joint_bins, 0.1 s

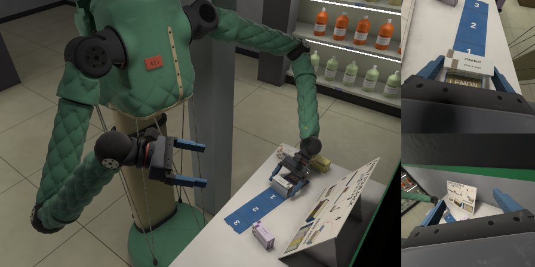R joints 16 36 6 134 -105 69 -9, 649 -249 1380, 61 74 -29, 77 -64 -2, 110. L joints 38 62 -77 104 -67 41 -83, 576 249 882, -4 -75 -65, -100 5 0, 104. Torso joints 923. Base. Camera 1106 -621 1937, -61 50 -62, 66 75 -4

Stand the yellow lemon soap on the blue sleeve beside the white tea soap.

128 128 128 128 128 128 128 255 127 130 132 130 134 130 122 242 128 128 128 128
